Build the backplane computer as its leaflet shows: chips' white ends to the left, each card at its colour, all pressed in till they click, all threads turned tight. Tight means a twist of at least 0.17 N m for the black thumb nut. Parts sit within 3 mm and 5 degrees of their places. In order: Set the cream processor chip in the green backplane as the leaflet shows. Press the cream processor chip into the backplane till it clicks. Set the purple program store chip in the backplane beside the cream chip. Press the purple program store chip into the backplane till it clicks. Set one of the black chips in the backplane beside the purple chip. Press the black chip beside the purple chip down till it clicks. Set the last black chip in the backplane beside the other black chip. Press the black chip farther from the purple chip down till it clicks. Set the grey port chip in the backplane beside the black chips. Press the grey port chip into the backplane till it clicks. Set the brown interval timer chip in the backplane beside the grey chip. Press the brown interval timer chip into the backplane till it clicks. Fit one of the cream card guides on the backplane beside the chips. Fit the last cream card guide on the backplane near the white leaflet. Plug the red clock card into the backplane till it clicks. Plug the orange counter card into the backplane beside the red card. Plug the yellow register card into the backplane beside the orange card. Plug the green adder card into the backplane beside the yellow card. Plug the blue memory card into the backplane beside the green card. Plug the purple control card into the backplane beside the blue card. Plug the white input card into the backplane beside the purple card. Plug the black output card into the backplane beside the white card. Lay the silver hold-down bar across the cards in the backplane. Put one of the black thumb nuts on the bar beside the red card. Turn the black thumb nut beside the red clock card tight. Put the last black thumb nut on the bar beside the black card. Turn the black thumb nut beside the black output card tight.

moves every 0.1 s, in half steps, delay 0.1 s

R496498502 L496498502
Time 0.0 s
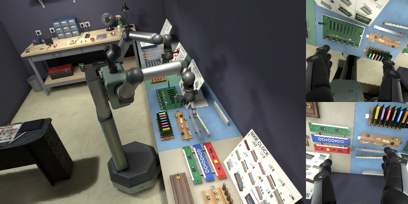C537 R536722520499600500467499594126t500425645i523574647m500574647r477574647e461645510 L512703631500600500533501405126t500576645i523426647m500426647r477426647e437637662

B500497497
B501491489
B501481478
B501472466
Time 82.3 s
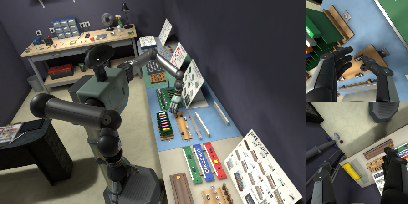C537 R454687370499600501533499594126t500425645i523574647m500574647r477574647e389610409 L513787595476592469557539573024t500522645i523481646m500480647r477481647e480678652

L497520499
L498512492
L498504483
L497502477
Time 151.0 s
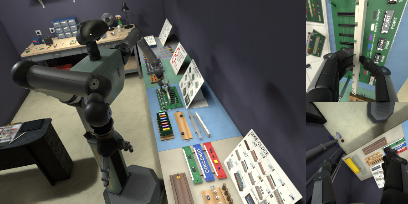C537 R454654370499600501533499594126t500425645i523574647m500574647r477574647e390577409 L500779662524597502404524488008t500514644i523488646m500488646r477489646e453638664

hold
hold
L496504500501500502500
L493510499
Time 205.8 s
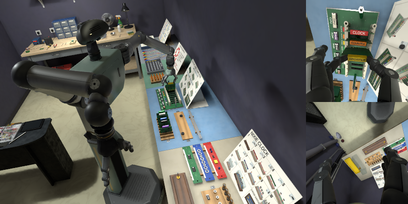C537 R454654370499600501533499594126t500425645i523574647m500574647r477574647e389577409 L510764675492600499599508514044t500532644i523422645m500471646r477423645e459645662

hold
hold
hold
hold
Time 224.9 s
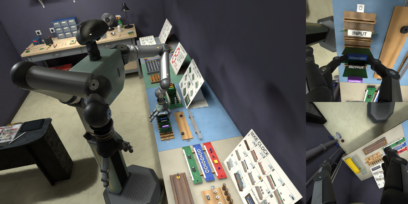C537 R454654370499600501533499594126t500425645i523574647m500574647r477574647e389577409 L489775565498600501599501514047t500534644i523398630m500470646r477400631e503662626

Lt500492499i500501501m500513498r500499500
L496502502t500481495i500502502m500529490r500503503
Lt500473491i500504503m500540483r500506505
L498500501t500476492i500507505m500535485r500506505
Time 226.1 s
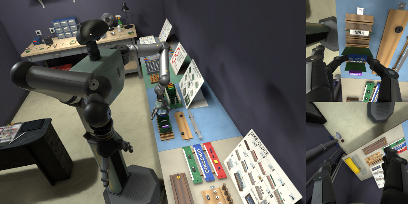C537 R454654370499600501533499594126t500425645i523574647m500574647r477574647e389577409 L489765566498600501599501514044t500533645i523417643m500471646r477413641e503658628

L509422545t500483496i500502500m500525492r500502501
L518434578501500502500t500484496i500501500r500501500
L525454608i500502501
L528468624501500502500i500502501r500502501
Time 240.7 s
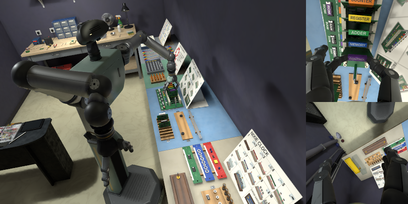C537 R454654370499600501533499594126t500425645i523574647m500574647r477574647e389577409 L513768652497600500599503513044t500533644i523422645m500471646r477423645e462644661

hold
hold
hold
hold
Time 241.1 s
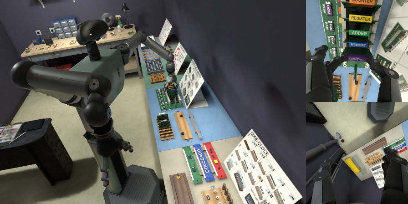C537 R454654370499600501533499594126t500425645i523574647m500574647r477574647e390577409 L513768652498600500599502513044t500533644i523422645m500471646r477423645e461644661

L497510499
L496522500
L497524499
L500520500
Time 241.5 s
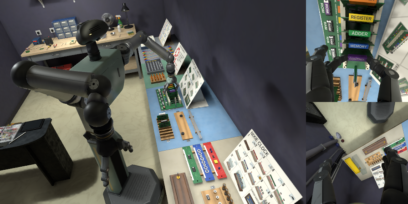C537 R454654370499600501533499594126t500425645i523574647m500574647r477574647e389577409 L512772652498600500599502513044t500533644i523422645m500471646r477423645e463644661

L499518498
L496518500
L496522500
L496530500t500479494m500531489
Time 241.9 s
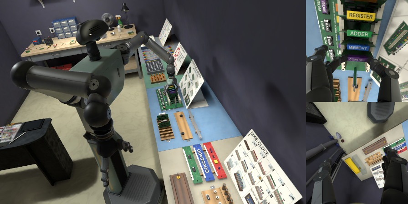C537 R454654370499600501533499594126t500425645i523574647m500574647r477574647e390577409 L513774652499600500599501513044t500533644i523422645m500472645r477423645e465645660

L496530502t500477494m500533489
Lt500482496m500526492
L498514501t500494499m500509499
L496500502t500500501m500500501
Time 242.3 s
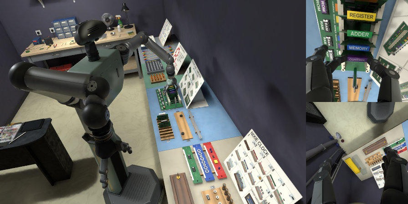C537 R453654369500600501533499594126t500425645i523574647m500574647r477574647e390577409 L513775652499600501599500513044t500533644i523422645m500471645r477423645e466646659

L496496500t500501500m500500501
L497496499t500501500m500501500
Lt500501500m500500499
Lt500503500m500498500
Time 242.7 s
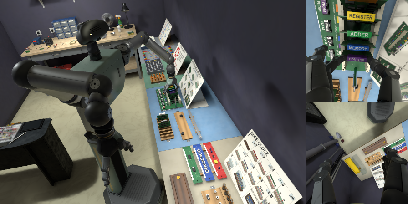C537 R454654370499600501533500594126t500425645i523574647m500574647r477574647e390577409 L513774652498600500599502513048t500534644i523422645m500469646r477423645e465645660

Lt500506500i500492496m500494500r500492496
Lt500507501i500486492m500494501r500484491
Lt500504501i500484490r500483491
L498490501i500487491r500484490
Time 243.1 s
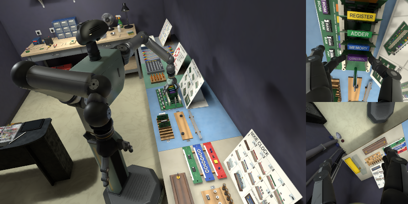C537 R454654370499600501533499594126t500425645i523574647m500574647r477574647e389577409 L513774652498600500599502513058t500539644i523414641m500464646r477413640e465645660

L496468500i500490493r500489492
L493454490r500493494
L484454468i500495497
L476464438i500496497
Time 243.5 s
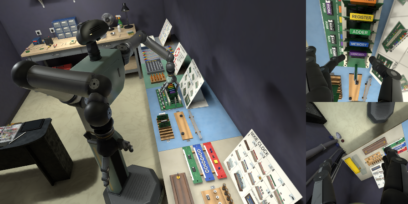C537 R454653370499600501533499594126t500425645i523574647m500574647r477574647e389577409 L512768651498600500599502513060t500540645i523402633m500463646r477400631e461644661

Re504498500 L466484408i500496497r500497497e490504503
L458498387i500498498
L456502379
L451504379
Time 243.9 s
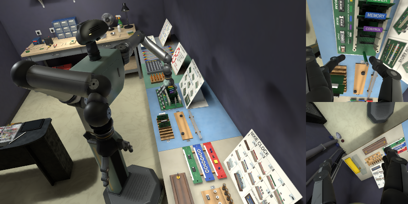C537 R454654370499600501533499594126t500425645i523574647m500574647r477574647e390576409 L505765630498600500599502513060t500540645i523398630m500463646r477400632e459643662

L454502380
L454502380499500498500r500496496
L454502380
L454502384r500497498
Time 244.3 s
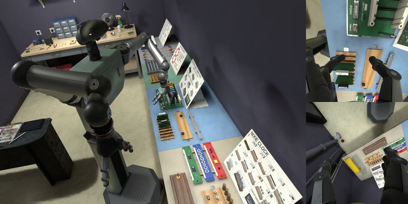C537 R454654370499600501533499594126t500425645i523574647m500574647r477574647e390576409 L495765604499600500599501513060t500540645i523398629m500463646r477400631e469646658

L457502390e590530442
L465506410e581526442
L478518442
L487522473
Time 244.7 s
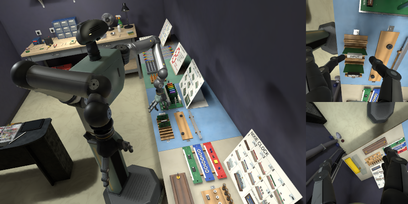C537 R454654370499600501533499594126t500425645i523574647m500574647r477574647e389576409 L487767582499600500599501513060t500540645i523398629m500463646r477398629e487653647

hold
hold
L499500503
hold
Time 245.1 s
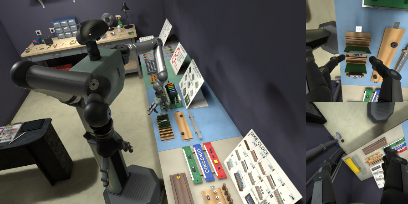C537 R454654370499600501533499594126t500425645i523574647m500574647r477574647e389576409 L486769581499600500599501513060t500540645i523398629m500463646r477397629e490655643

hold
hold
hold
L498510501500498500500t500499500m500501500
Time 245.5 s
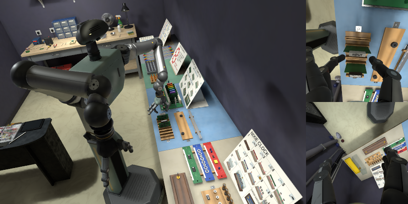C537 R454654370499600501533499594126t500425645i523574647m500574647r477574647e389576409 L487769581499600500599501513060t500540645i523398629m500463646r477397629e490655643

L499520498502498499500t500497500m500504500
L499526498t500491499i500504503m500514498r500504503
L499522498t500497500i500499500m500502500r500499500
L498514501t500496500m500502500r500499499
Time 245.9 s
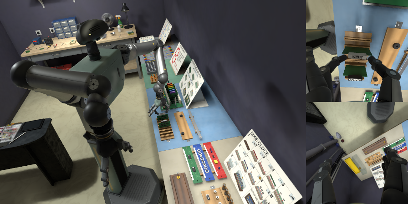C537 R454654370499600501533499594126t500425645i523574647m500574647r477574647e389576409 L487774580499600501599501514049t500536645i523399631m500469646r477399631e492657641

L498506501500500500500t500495500
Lt500493499i500501501m500511498r500500501
L498502501t500484496i500506505m500526493r500504504
Lt500475492m500538485r500506505
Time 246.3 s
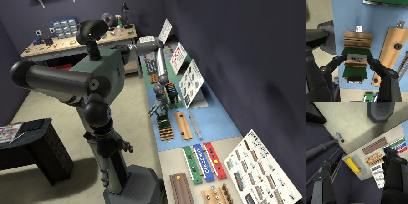C537 R454654370499600501533499594126t500425645i523574647m500574647r477574647e389576409 L487775580499600501599501514046t500533645i523398629m500470646r477397629e492658640

Lt500474491i500506505m500538484r500508506
L499500503t500473492i500506505r500507505
Lt500475493i500506505m500536486r500507505
L498496501t500477493i500507505m500534487r500507504
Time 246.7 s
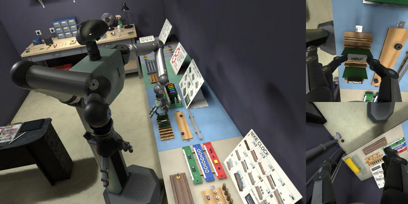C537 R454654370499600501533499594126t500425645i523574647m500574647r477574647e389576409 L487775580499600501599501514043t500532644i523405635m500471646r477406636e492658640

L498476501t500478494i500507504m500533488r500507504
L499456503t500479494i500505503m500532489r500507504
L498446505t500480494i500506503m500531489r500507504
L498446514i500507504r500507504
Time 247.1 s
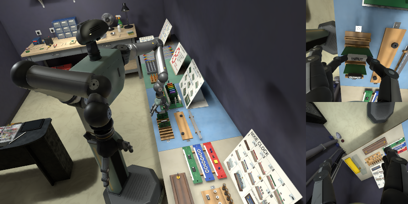C537 R454654370499600501533499594126t500425645i523574647m500574647r477574647e389576409 L487769580499600501599501514044t500532644i523412640m500471646r477414641e491656642

L498462546501500502500t500480495m500530490r500507503
L501480578i500505503r500505502
L505490605499500503500
L509490618497500504500
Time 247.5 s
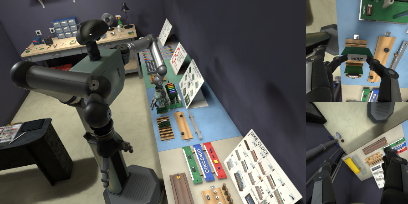C537 R454654370499600501533499594126t500425645i523574647m500574647r477574647e389576409 L487762592498600501599502514044t500532644i523419644m500471646r477422644e481650651

L517488621t500481495m500529490
L528488616499500503500e417478530
L542488608500500504500t500482495e442490518
L558488603499500503500
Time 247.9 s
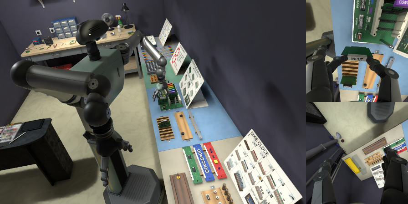C537 R454653370500600501533499594126t500425645i523574647m500574647r477574647e389576409 L491760615496600500599504514044t500532644i523420645m500471646r477422645e459643662

L569488595499500503500
L573490589499500503500
L572496578499502503500
L563506565
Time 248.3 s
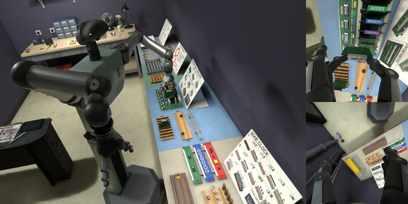C537 R454654370499600501533499594126t500425645i523574647m500574647r477574647e390576409 L507758638493600498599507514044t500532644i523420645m500471646r477422645e456642663

L537522540501500502500
L511534513
L497526499
hold
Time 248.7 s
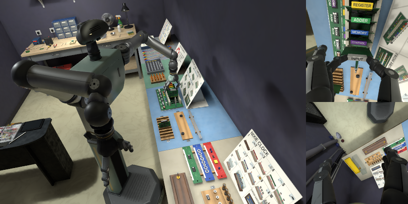C537 R454654370499600501533499594126t500425645i523574647m500574647r477574647e389576409 L514763645491600498599509513044t500532644i523420645m500471646r477422645e464644660

hold
hold
hold
hold
hold
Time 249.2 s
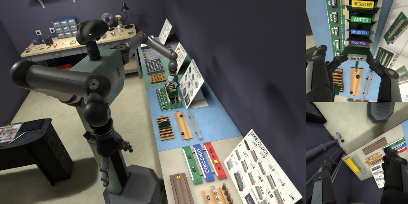C537 R454654370499600501533499594126t500425645i523574647m500574647r477574647e389576409 L514764645492600498599508513044t500532644i523420645m500471646r477422645e465644660

hold
L500504500499500498500
L504510500501498497500
L504514500501498497500
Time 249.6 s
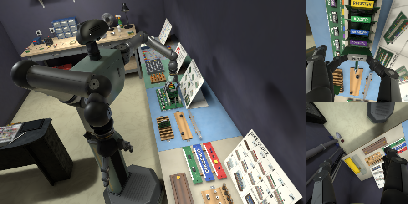C537 R454654370499600501533499594126t500425645i523574647m500574647r477574647e389576409 L515764645492600498599508513044t500532644i523420645m500471646r477422645e465644660

L502512499
L495512498501500493500
L488510499501500488500
L490504498500500491500
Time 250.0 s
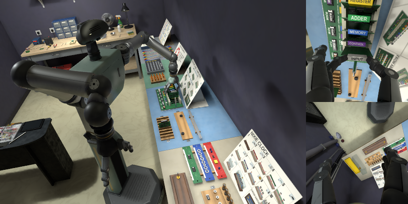C537 R454654370499600501533499594126t500425645i523574647m500574647r477574647e389576409 L515767645495600499599505514044t500532644i523420645m500471646r477422645e465645660

L493500499500500496500
hold
hold
L500498500
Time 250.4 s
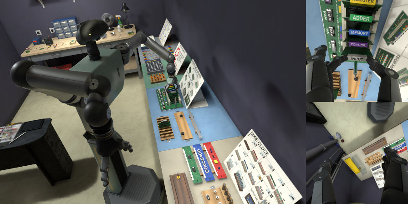C537 R454654370499600501533499594126t500425645i523574647m500574647r477574647e389576409 L514768645499600499599501514044t500532644i523420645m500471646r477422645e463644661

hold
L497504499
L497516499
L497524499
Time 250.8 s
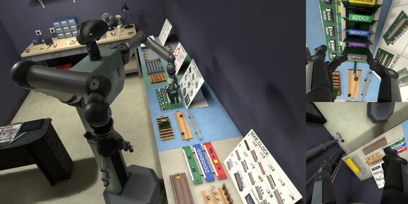C537 R454654370499600501533499594126t500425645i523574647m500574647r477574647e389576409 L514768645499600499599501514044t500532644i523420645m500471646r477422645e463644660

L497522499
L498518501
L500518500
L497520499
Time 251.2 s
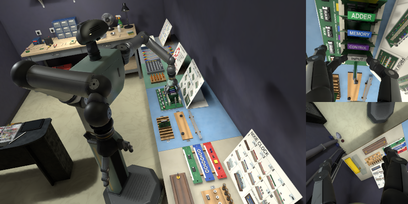C537 R454654370499600501533499594126t500425645i523574647m500574647r477574647e389576409 L514774645499600499599501514044t500532644i523420645m500471646r477422645e466646659

L496526500
L498530501t500480495m500531490
Lt500476493i500500499m500536487
L498520501t500487498m500519496
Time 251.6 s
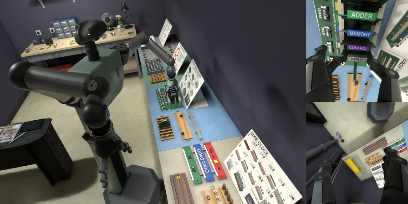C537 R453654369500600501533499594126t500425645i523574647m500574647r477574647e390576409 L514775644500600499599500515044t500532644i523420645m500471645r477422645e468646659

L498506501t500500501i500499500m500500501
L498498501t500501500i500499500
L498496501t500501500m500499500
L497496499t500502500
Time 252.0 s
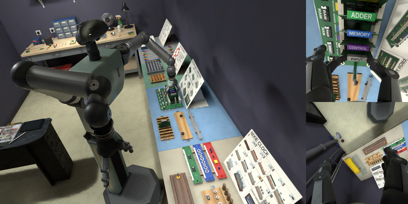C537 R454654370499600501533499594126t500425645i523574647m500574647r477574647e390576409 L514774645499600499599501514046t500533644i523419644m500469645r477422645e467646659

Lt500502500i500499500m500501500r500498499
L497496499t500505500i500497499m500497500r500497499
Lt500506500i500488493m500495500r500487493
Lt500505501m500495501r500483490
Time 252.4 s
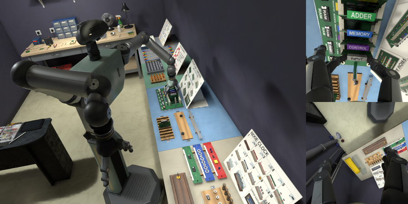C537 R454654370499600501533499594126t500425645i523574647m500574647r477574647e389576409 L514774645499600499599501514050t500535644i523418644m500467646r477421644e467646659

L498498501i500485489r500484490
L497482499i500488491r500487491
L496462497i500491493r500492494
L497460475i500494495r500495496
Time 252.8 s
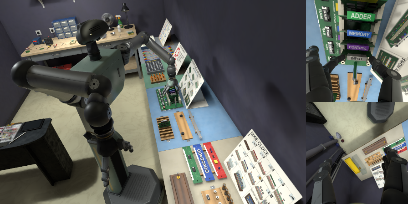C537 R454654370499600501533499594126t500425645i523574647m500574647r477574647e389576409 L514773645499600499599501514060t500540645i523404634m500462647r477403634e466645659

L497474444
L500486411
L501494386i500498498r500499499
L497498372
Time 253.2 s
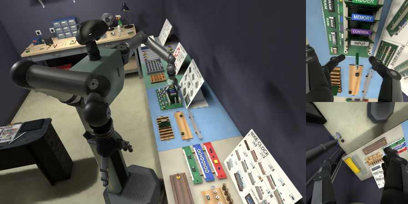C537 R454653370500600501533499594126t500425645i523574647m500574647r477574647e389576409 L514767634499600499599501514060t500540645i523399631m500462647r477398630e466645660

L490498371e565516468
L482496373
L474494375
L460498379
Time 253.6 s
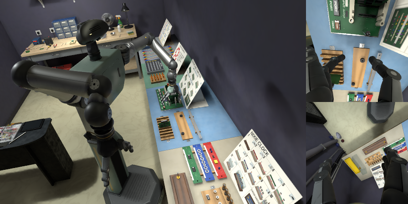C537 R454654370499600501533499594126t500425645i523574647m500574647r477574647e389576409 L513766606499600499599501514060t500540645i523399631m500462647r477398629e478648653

L451498379e572520442
L443498385500500500500
L435496387
L433498397
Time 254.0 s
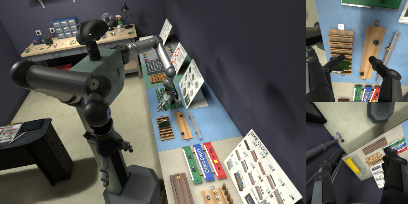C537 R454654370499600501533499594126t500425645i523574647m500574647r477574647e389576409 L503766580499600499599501514060t500540645i523399631m500462647r477398629e493652641

L438498406
L453508432500500500500
L472520461
L489518487e513510476
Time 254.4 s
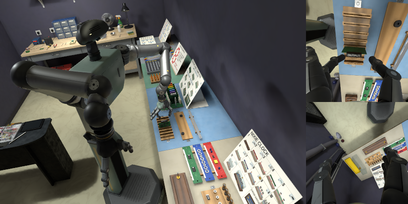C537 R454654370499600501533499594126t500425645i523574647m500574647r477574647e389576409 L491766560499600500599501514060t500540645i523399631m500462647r477398629e505660625

L495508498
hold
hold
hold
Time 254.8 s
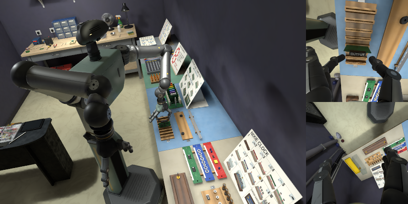C537 R454654370499600501533499594126t500425645i523574647m500574647r477574647e389576409 L490769558499600500599501514060t500540645i523399631m500462647r477398629e506661621

hold
L499512503503502501500i500498498m500501500
L499524503505502502500t500494499i500499499m500508499r500501501
L498526501t500499500i500498498m500501500r500499500
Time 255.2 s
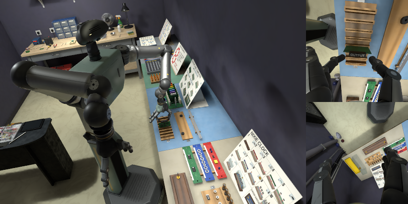C537 R454654370499600501533499594126t500425645i523574647m500574647r477574647e389576409 L490771558499600501599501513060t500540645i523399631m500462647r477398629e507662621

L499522503t500495499i500499499m500507499r500501501
L499514503t500486498i500501501m500519496r500504503
Lt500497500i500498498m500503500r500501500
L498502501m500501501r500498498
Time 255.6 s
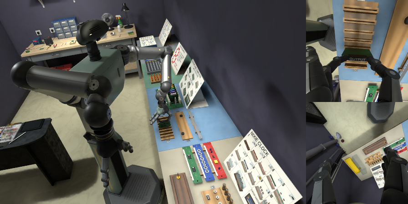C537 R454654370499600501533499594126t500425645i523574647m500574647r477574647e389576409 L490775558498600502599501513046t500534644i523401632m500471645r477401633e507665619

Lt500489498i500499499m500516496r500497497
Lt500479495i500502502m500532489r500500499
Lt500473492i500505504m500538484r500504503
Li500506505r500505503
